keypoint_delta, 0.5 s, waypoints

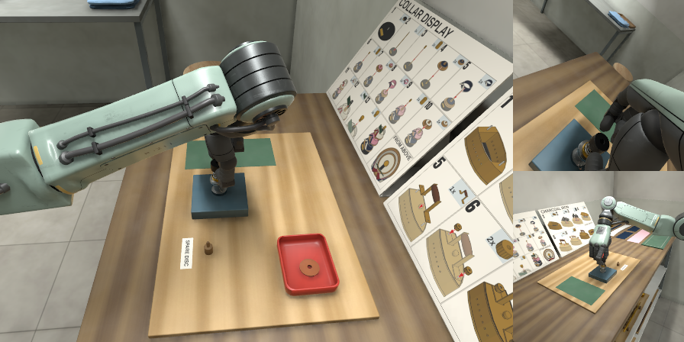R -55 398 473, -1 100 5, -31 -5 95, 20, tips 23 29 129, 23 84 130, 8 52 89, -13 49 80. Camera 480, 2 65 76, 100 -3 0

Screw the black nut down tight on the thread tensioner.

R500500501506499497493499502t500500500i499500500m500500500r500500499
